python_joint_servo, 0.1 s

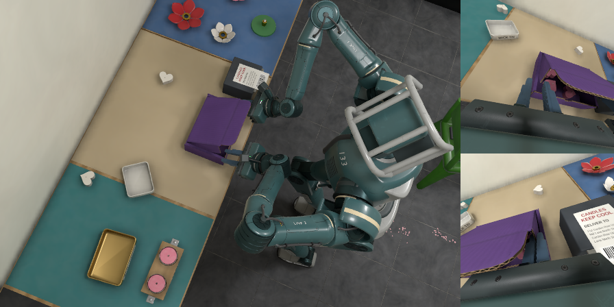R joints 114 23 -128 129 -146 76 126, 480 -90 93, 82 0 -57, -3 -100 -4, 2. L joints 121 31 -129 139 -144 72 128, 443 109 116, 80 -7 -60, 1 -99 12, 22. Torso joints 361. Base. Camera 359 644 1618, 5 -34 -94, -93 -36 8
right.servo_j([1.991, 0.400, -2.236, 2.244, -2.543, 1.333, 2.205])
right.gripper.move(0.002)
left.servo_j([2.115, 0.536, -2.254, 2.418, -2.510, 1.263, 2.235])
left.gripper.move(0.022)
torso.move(0.361)
base.move(0.000, 0.000, 0.000)

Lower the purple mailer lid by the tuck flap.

right.servo_j([1.989, 0.402, -2.237, 2.245, -2.549, 1.334, 2.210])
right.gripper.move(0.000)
left.servo_j([2.103, 0.783, -2.198, 2.456, -2.459, 1.112, 2.083])
